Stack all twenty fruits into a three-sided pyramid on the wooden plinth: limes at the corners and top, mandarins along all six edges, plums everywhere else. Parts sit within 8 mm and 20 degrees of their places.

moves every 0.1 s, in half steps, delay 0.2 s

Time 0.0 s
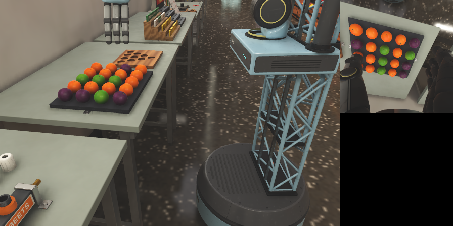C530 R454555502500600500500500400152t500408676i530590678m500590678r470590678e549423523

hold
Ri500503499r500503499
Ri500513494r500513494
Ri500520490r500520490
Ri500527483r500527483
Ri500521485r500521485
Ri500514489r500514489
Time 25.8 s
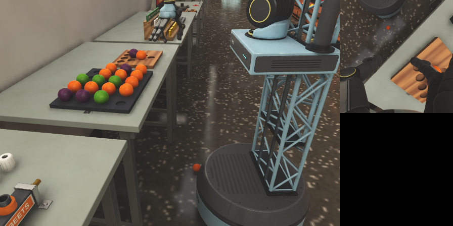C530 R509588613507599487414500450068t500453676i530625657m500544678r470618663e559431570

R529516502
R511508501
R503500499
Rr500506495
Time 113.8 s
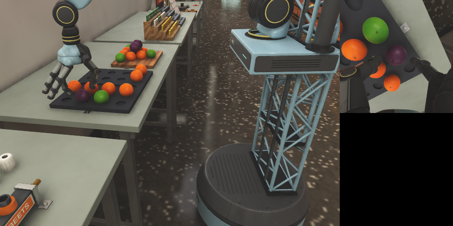C530 R412606484500600500424500436062t500456676i530624657m500542678r470624657e498463509

R500520500t500505500m500495500
Rt500501500m500495500
Rt500502499m500497499
Rt500505499i500496503m500493499r500497503
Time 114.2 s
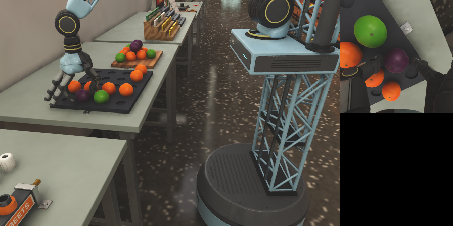C530 R412611484500600500424500436055t500460676i530624657m500538678r470624657e496466508

Rt500509498i500493506m500488497r500494505
R500488500i500492506r500492506
R500470500t500509498i500492506m500488497r500492506
R502444508i500492506r500492506
R505422521i500492505m500488498r500492505
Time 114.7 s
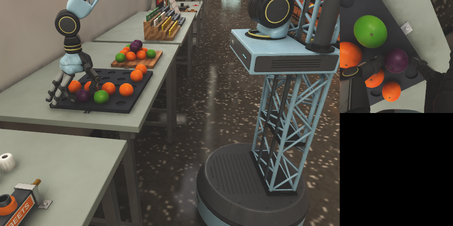C530 R412610484500600500424500436052t500461676i530617663m500536678r470618662e497464508

R509416552500496500500i500492505r500492505
R515424587500492500500i500492505r500492505
R521446615499490497500i500492505r500493504
R522466629499488497500i500492505r500493504
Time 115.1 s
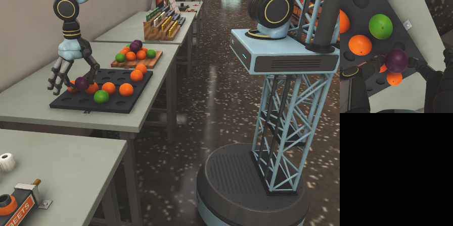C530 R413595491499600500425500434051t500462675i530607669m500536678r470608669e505454515

R525484633501486498500i500491504r500493504
R524490635500486500500
R525494633500484500500i500496502r500494503
R524494635501484498500
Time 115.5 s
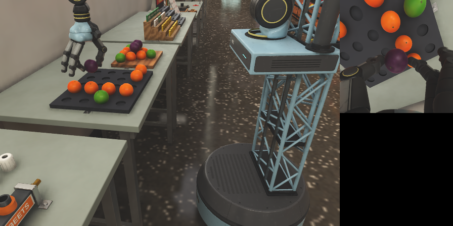C530 R418589517500600500431500427050t500462675i530597675m500535678r470600674e511449530

R524494635501484498500
R524494635500482500500
R524494635500482500500
R525494633503482499500
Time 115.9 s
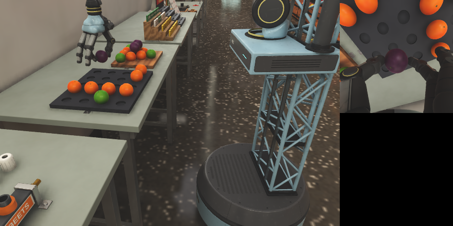C530 R423587545500600500440500420050t500462675i530595676m500535678r470595676e515447545

R525494633503482499500
R524494635500482500500
R523494637500482500500
R525494633500482500500
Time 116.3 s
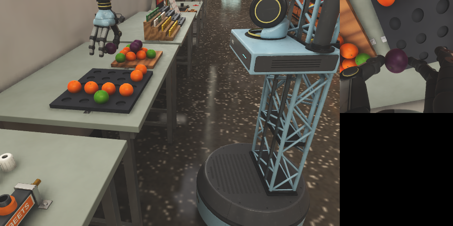C530 R428587569500600500450500413050t500462675i530595676m500535678r470595676e519448555

R524496630502484501500
R525498633502486501500
R523502628502486501500
R521508611500486500500
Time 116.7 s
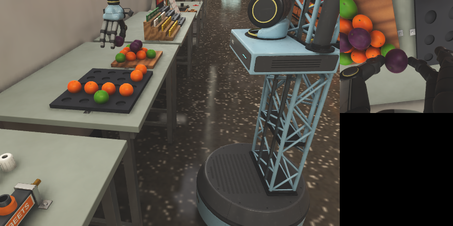C530 R433586600500600500463500407050t500462675i530595676m500535678r470595676e525452573

R515516583501488498500
R509520555503490499500
R504516527502494501500
R502508508
